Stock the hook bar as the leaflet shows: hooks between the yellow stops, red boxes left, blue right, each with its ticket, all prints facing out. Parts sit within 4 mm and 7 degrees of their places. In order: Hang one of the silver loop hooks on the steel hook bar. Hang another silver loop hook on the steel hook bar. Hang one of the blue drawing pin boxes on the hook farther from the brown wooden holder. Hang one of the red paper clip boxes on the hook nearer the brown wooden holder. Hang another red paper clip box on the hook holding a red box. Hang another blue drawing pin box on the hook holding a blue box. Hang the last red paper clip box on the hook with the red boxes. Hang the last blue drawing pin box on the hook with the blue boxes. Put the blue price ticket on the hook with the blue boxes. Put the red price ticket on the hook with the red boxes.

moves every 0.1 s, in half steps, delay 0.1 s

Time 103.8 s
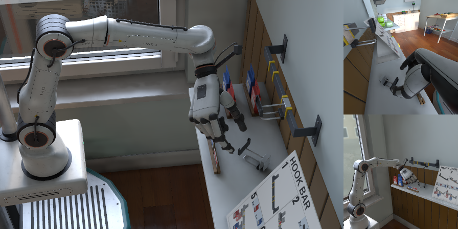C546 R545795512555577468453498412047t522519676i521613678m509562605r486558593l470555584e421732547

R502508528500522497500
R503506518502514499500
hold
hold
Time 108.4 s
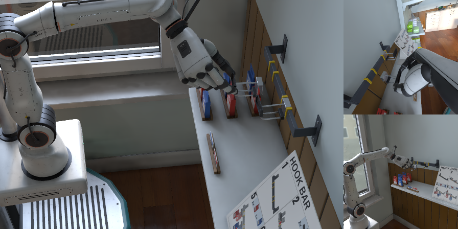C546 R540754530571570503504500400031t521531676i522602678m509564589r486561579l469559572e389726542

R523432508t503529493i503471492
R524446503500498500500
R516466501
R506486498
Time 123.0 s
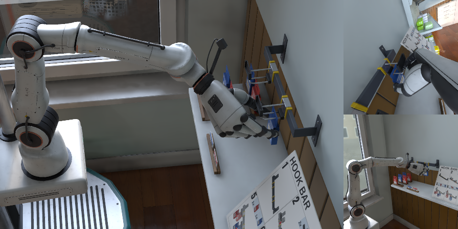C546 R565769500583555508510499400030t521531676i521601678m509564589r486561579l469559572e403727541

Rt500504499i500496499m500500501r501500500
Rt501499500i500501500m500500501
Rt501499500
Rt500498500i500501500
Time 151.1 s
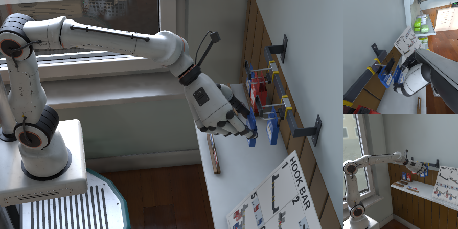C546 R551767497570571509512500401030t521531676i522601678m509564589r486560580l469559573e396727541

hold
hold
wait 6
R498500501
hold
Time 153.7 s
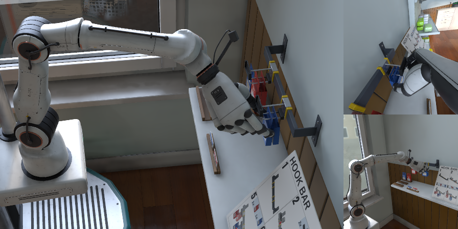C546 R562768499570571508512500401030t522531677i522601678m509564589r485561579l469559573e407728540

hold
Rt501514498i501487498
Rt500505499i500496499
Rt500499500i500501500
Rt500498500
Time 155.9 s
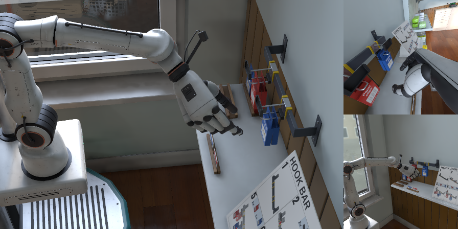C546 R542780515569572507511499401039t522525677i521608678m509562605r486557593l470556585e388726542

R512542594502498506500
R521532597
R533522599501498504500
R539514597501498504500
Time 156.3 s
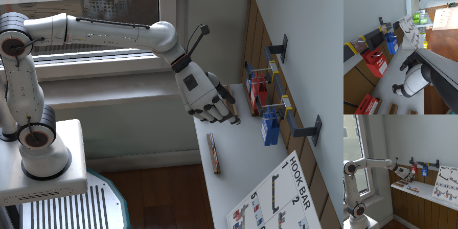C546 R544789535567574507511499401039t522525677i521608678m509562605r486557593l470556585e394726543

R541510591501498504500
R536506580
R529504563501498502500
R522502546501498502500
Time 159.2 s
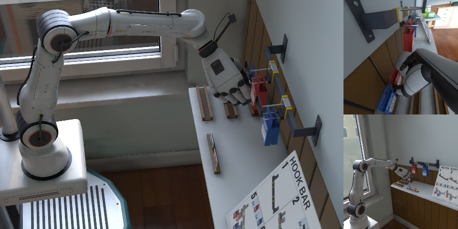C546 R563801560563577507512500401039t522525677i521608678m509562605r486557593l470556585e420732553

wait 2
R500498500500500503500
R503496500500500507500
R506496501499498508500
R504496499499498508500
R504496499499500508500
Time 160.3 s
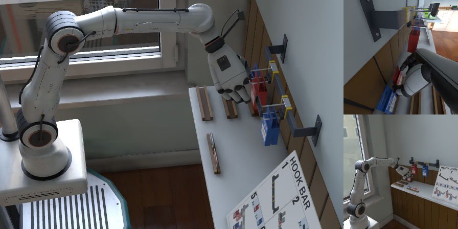C546 R565800561555583507513500401039t522525677i521608678m509562605r486557593l470556585e425734554

hold
R499496498t499499500
hold
R499498498t500499500
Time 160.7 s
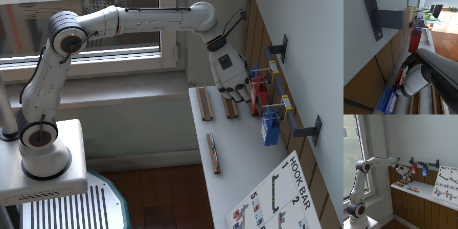C546 R565800561553585506513499401039t522525677i521608678m509562605r486557593l470556585e426734554

hold
hold
hold
hold
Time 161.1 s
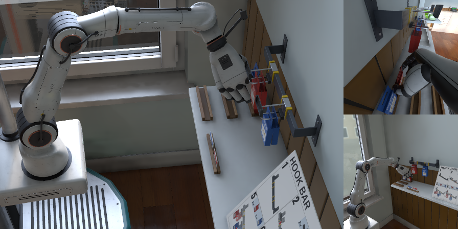C546 R565800561553585506513499401039t521525677i521608678m509562605r486557593l470556585e426734554

R496498498502500496500
R493500497501500492500
R492500499500502490500
R493502500501502492500
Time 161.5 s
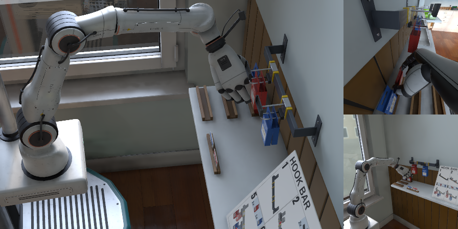C546 R565800561556583507513500401039t521525677i521608678m509562605r486557593l470556585e424734554

R492502499501500492500
R491500497500500490500
R492500499500500490500
R492502499501500492500
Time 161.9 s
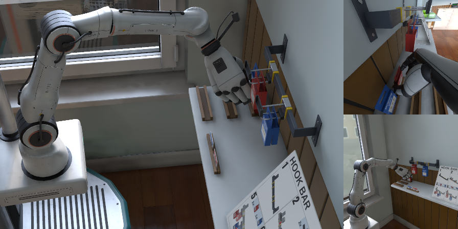C546 R564800561561579507512499401039t521525677i521608678m509562605r486557593l470556585e421732553

hold
hold
hold
hold
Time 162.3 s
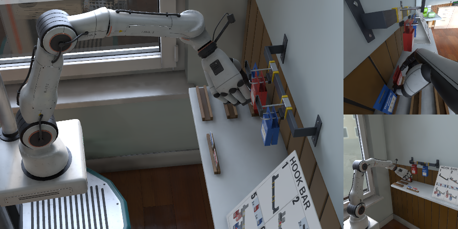C546 R563801561564576508512500401039t521525677i521608678m509562605r486557593l470556585e419732553

hold
hold
hold
Rt500506500i500495500
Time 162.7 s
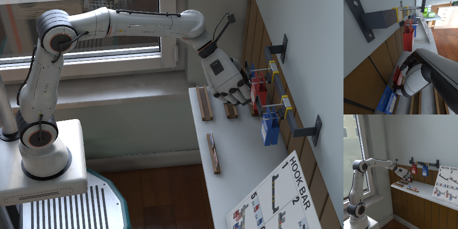C546 R563801561564576508512500401039t521525677i521608678m509562605r486557593l470556585e420732553

hold
Rt500506500i500495500
Rt500505500i500495500
Rt500501500i500499500
Rt501507499i501493499m500500498r500500499l500500498
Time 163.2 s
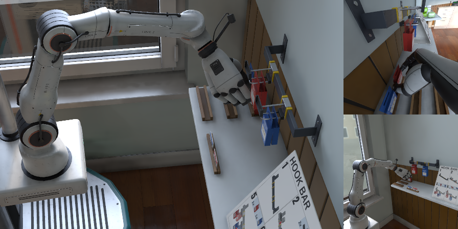C546 R563801561564576508512500401031t521530677i521604678m509562605r486557593l470556585e420732553

Rt501513497i502486497m500499495r500500496l500500496
Rt501518496i502482496l501500496
R499486498m500500495r500500496l501501496
R499466498t501518497i502482497m500500495r500500496l501501496
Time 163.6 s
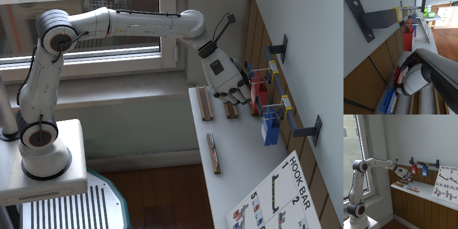C546 R563801561564577508512500401029t522532676i522602678m509561601r486557590l470556581e420732553

R486446498r500500496
R468436496m500500496r500501496l500501497
R449430494m500500496r500501496l500501497
R434430493
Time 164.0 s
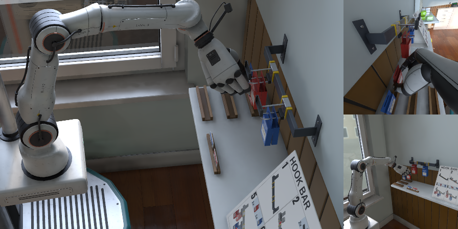C546 R558789560564576508512500401029t522532677i522602678m509562595r486558585l470557577e415730551

R429430486m500501496r499501496l500501497
R430430476
R449442455
R476454427m500502498r500502498l500501498
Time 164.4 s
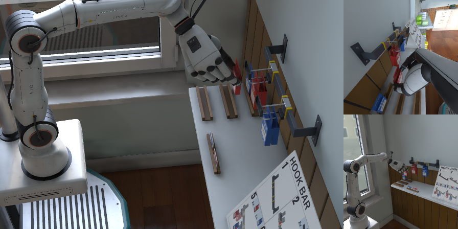C546 R544774556565576508512499401029t522532677i522602678m509562591r486558581l469558574e400727546

R500470412
R514482415
R516490425497502500500
R513492442
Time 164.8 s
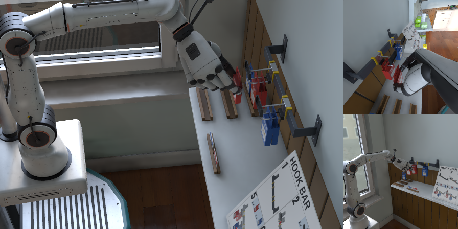C546 R545768538564577508513500401030t522532677i522602678m509564589r486560579l469559572e395726543

R508494465
R502496486
hold
R500498500
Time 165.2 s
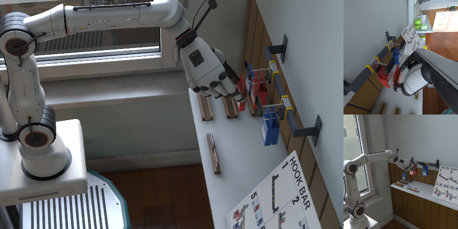C546 R546767532564576507512499401030t522532677i522602678m509564589r486560579l469559572e395726543

hold
hold
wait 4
R509500503502502499500
R520500508500504497500
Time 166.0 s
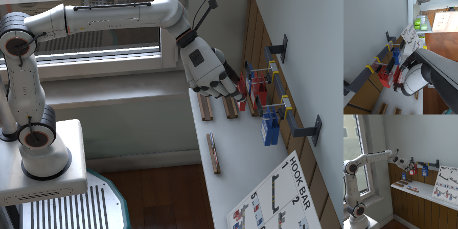C546 R546767532564576507512499401030t522532677i522602678m509564589r486560579l469559572e395726543

R523502508
R519500503
R517500500
R514504500502500499500
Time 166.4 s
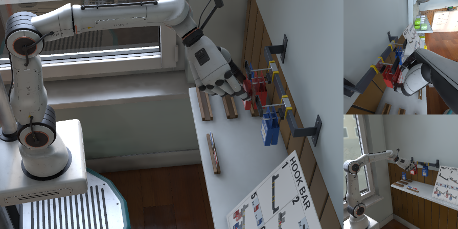C546 R551768533565576506510499400030t522532677i522602678m509564589r486560579l469559572e400727544

R507502500
hold
hold
Rt502514497i501486497r500501500
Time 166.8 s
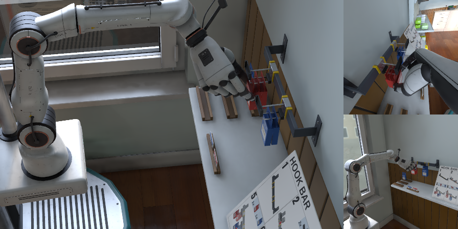C546 R553768534565575506510500400030t522532677i522602678m509564589r486560579l469559572e402727544

Rt500505499i500495499
Rt500499500i500501500r500499500
Rr500499500
Rt500499500i501502500
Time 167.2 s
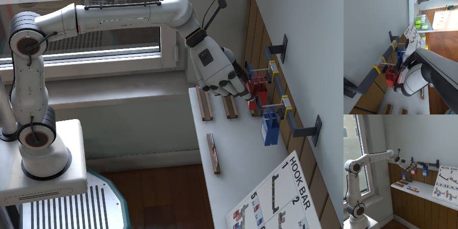C546 R553768534565575506510499400033t522530677i522603678m509564589r486560580l469559572e402727544

Rt499498500i500502500
Rt500494500i500505500m500499502r500500501l500499501
Rm500499507r500499506l501498505
Ri500502500m500497511r500499505l502496506
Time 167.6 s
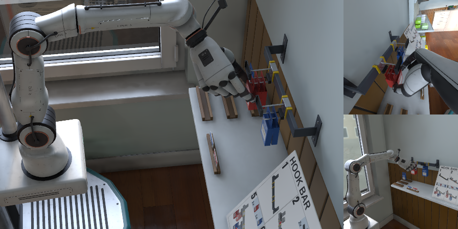C546 R553769534565575506510499400038t522526677i522607678m509564590r486559580l469559572e402727544

Rt500499500m500498511r500498509l501498507
R497498500i499500500m499500508
R479498498m499501505r500499506l500500503
R456500496l500500502
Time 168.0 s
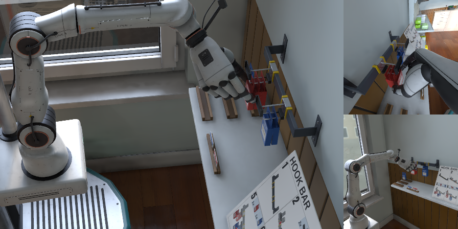C546 R553769534565576506510499400040t522524677i521608678m509562603r486557590l469556580e402727544

R442504511m500500502r499500503l500500502
R442516536l501500503
R466530563500498503500r500500502
R496540581r500500501l501500502
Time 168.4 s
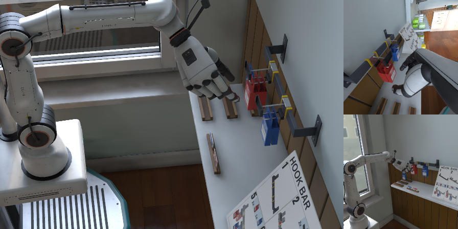C546 R541771538566575506510499401040t522524677i521609678m509562605r486557593l470556583e392726542

R520548591501498504500
R531548590
R535546588
R535546588
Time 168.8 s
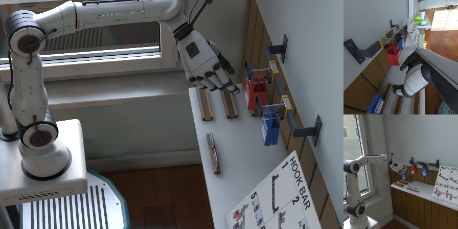C546 R545781558564576506511499401040t522524677i521609678m509562605r486557594l470556584e400727545

R532544580
R529538573500496500500
R523528557
R515522543
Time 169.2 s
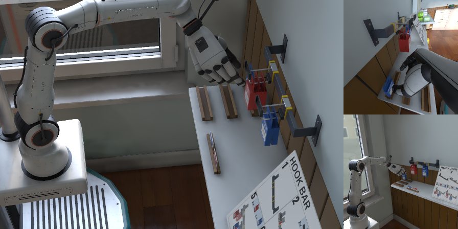C546 R552790575564577506512498401040t522524677i521609678m509562605r486557594l470556584e412730553

R508510521
hold
hold
hold
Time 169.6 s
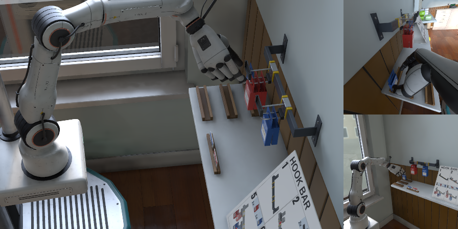C546 R554793579564577507512498401040t522524677i521609678m509562605r486557594l470556584e416731556

hold
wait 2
R508508501503500500500
R519520503503498500500
R525526504
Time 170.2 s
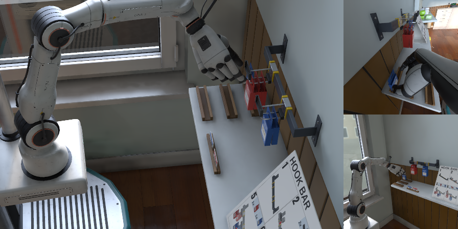C546 R554793580564577508512500401040t522524677i521609678m509562605r486557594l470556584e417731556

R522524504
R518522502
R514518500
R507510500
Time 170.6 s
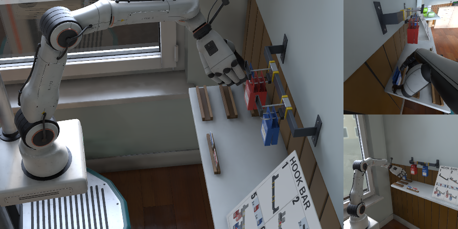C546 R560799581564577508513500401040t522524677i521609678m509562605r486557594l470556584e422733559

hold
hold
hold
hold
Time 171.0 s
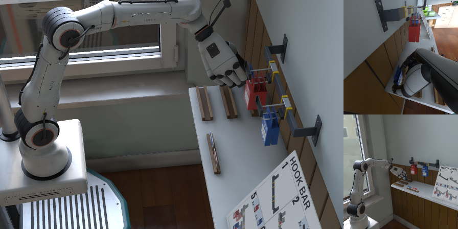C546 R561801581564577508513500401040t522524677i521609678m509562605r486557594l470556584e423734559

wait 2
Rt499506500i500494500
hold
Rt500506500i500494500
Rt500505500i500494500
R499498498t500503499i500496499
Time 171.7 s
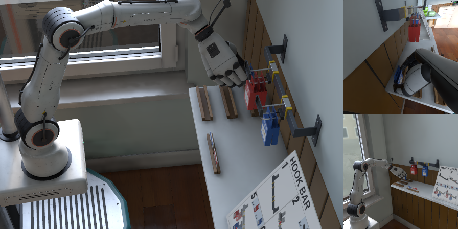C546 R561801581564577508513500401032t521530677i521604678m509562605r486557594l470556584e423734559

Rt501509498i501490498m500500497r500500497l500500498
Rt502516497i502484497m500500495r500500496l501500496
Rt502518497i502483497r500500496
R499484498t501518497i502483497m500500495r500500496l501501496
R497462500i502482496m500500496r500500496l501501496
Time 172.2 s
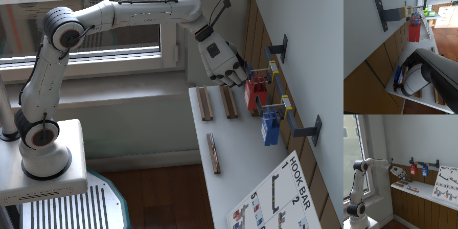C546 R561801581564577508513500401029t521531676i522602678m509562600r486557590l470556581e423734559

R483442497m500500496r500501496
R459430494m500500496r500501496l500501497
R441424492m500500496r500501496l500501497
R427422490m500500496r500501496l500501497
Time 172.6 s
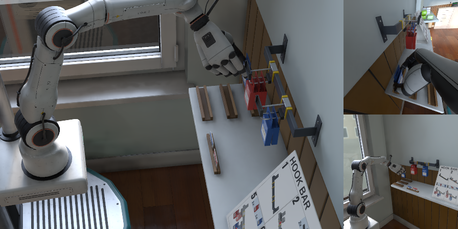C546 R555788580564576508513500401029t521531677i522601678m509562595r486557585l470557576e418732557

R425428477m500500496r500501496l500501497
R433432456
R454448430m500501497r499502498l500501498
R481470406
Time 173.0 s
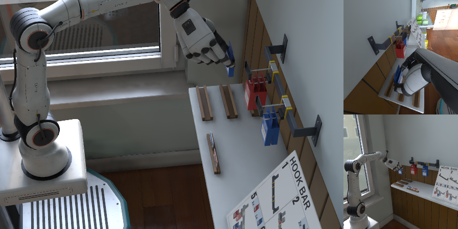C546 R541772574564576509513500401029t521531677i522601678m509562590r486558581l469559573e403728549

R502486391
R508492389t502518496m500501500r500502499
R510492388
R510492388497504500500
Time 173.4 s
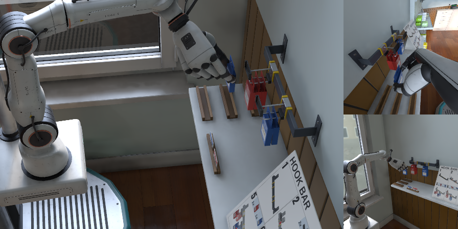C546 R541769551563577509514501401030t521531677i522601678m509564589r486560580l469559572e395726543

R511494390
R510494388
R510492388
R511492390
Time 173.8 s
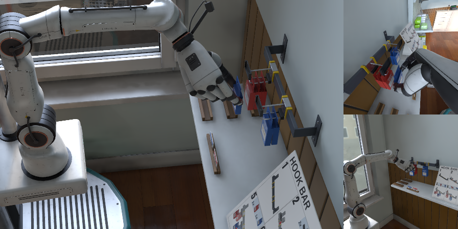C546 R544768526563577509513500401030t521532676i522601678m509564589r486561579l469559572e392726542

R514494395498502497500
R520496403
R523496418
R523498438
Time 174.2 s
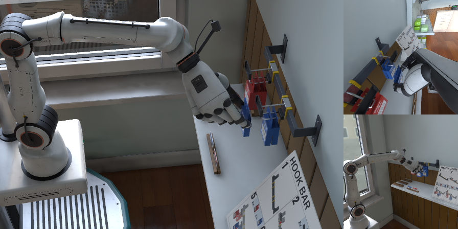C546 R548767505564576509513500401030t521532676i522601678m509564589r486561579l469559572e395726542

R517498461
hold
R500498497
hold
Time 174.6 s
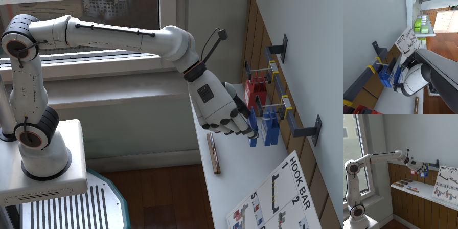C546 R551767498564576508513500401030t521532676i522601678m509564589r486561579l469559572e400727541

hold
hold
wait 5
R509502503498502501500
R521504505
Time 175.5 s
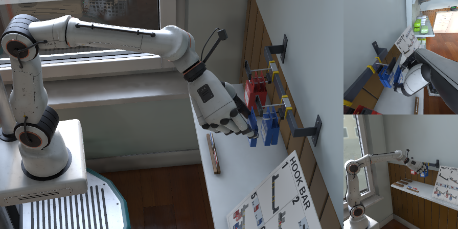C546 R551767498564576507512499401030t521532676i522601678m509564589r486561579l469559572e400727541

R523504506501502502500
R518500502
R516500501
R514502502
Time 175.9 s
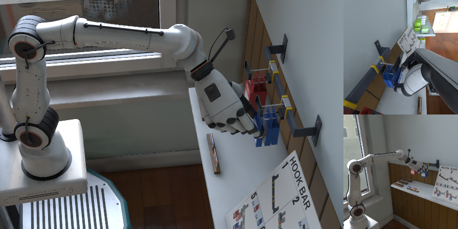C546 R556768499563577507511500401030t521532676i522601678m509564589r486561579l469559572e405727540

R508502501
hold
hold
hold
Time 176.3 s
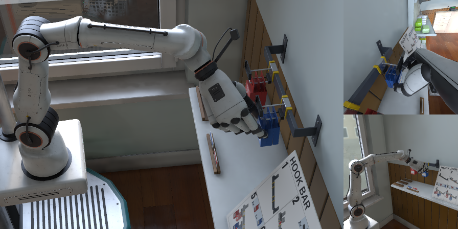C546 R558768499564577507511500401030t522532676i522601678m509564589r486561579l469559572e407728540

Rt501509499i501491499
Rt499500500i500499500
Rt500499500i500501500
Rt500499500i500501500
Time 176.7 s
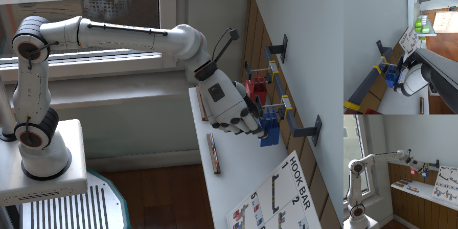C546 R558768499564577507511500401031t522531677i522602678m509564589r486561579l469559572e407728540

Rt500498500i500502500
Rt500498500i500502500
Rt500495500i500505500m500499506r500498505l501498505
Ri500504500m500499508l500498504
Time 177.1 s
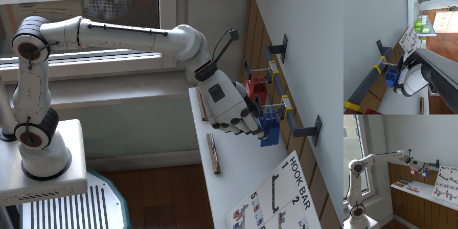C546 R558769499564577507511500401035t522528677i522605678m509564589r486561579l469559572e407728540

Rt500497500i500502500m500499508r500497510l501497508
Rm500500508l500499504
R484498499m500499508r500500505
R463498496r500500503l500500502
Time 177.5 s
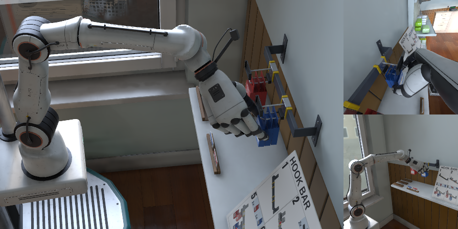C546 R558769499564577507511500401040t522525677i522608678m509563599r486558589l469556579e407728540

R449500497497496502500t499500500m500500504r500500503l501500502
R445506502490488507500l501500502
R454512508485482513500m500500501r500499502l500500502
R469514512481478515500l500500503
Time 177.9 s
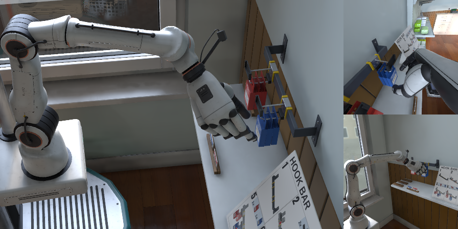C546 R549770499562578507515496401040t521524677i522608678m509562605r486558592l470556582e398727541

R483516514483476517500
R487516516481476518500l501499502
R490518517480476517500
R491518519481476515500
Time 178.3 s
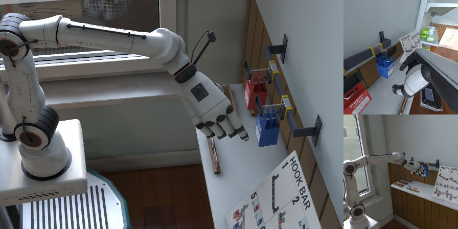C546 R543773501551586505533485407039t521524677i522608678m509562606r486557594l470556584e393726542

R491516519481474515500
R491516519480474517500
R491518519480476517500
R491518519481476515500
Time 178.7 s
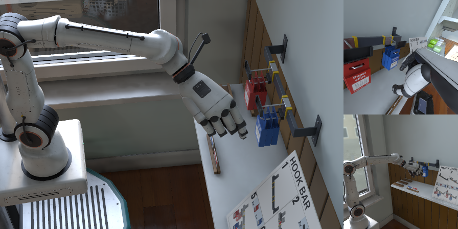C546 R541778505539592499553477418039t521524677i522608678m509562606r486557594l470555585e391726542

R491518519481476515500
R491518519481474518500
R491518519481474518500
R492518520481476515500
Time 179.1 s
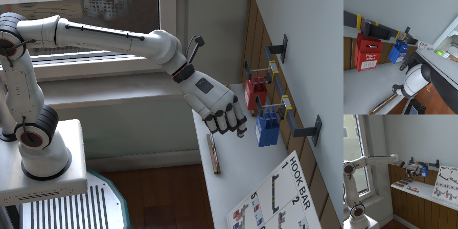C546 R538782509528596491570474434039t521524677i522608678m509562606r486557594l470555585e391726542

R492518520481476515500
R489520520481474515500
R489520520481474515500
R489518520481476515500
